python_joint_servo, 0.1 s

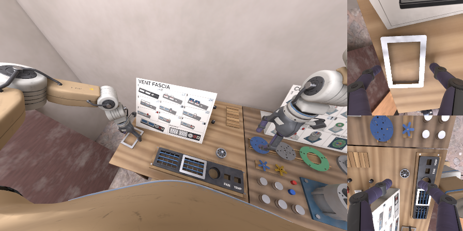R joints 123 48 -119 133 -73 13 3, 297 -302 250, 0 0 -100, -98 21 0, 50, tips 0 -34 146, 0 33 146. L joints 83 30 -123 91 -53 -7 -141, 368 273 25, 0 0 -100, -36 -93 0, 96, tips 0 57 146, 0 -56 147. Torso joints 607. Base. Camera 89 5 646, 58 5 -81, 8 -100 0
right.servo_j([2.153, 0.844, -2.074, 2.320, -1.274, 0.233, 0.054])
right.gripper.move(0.050)
right.move_thumb(0.000, -0.034, 0.146)
right.move_index(0.000, 0.033, 0.146)
left.servo_j([1.453, 0.528, -2.153, 1.588, -0.932, -0.120, -2.452])
left.gripper.move(0.096)
left.move_thumb(0.000, 0.057, 0.146)
left.move_index(0.000, -0.056, 0.147)
torso.move(0.607)
base.move(0.000, 0.000, 0.000)

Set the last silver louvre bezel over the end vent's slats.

right.gripper.move(0.051)
left.servo_j([1.428, 0.518, -2.158, 1.559, -0.910, -0.126, -2.467])
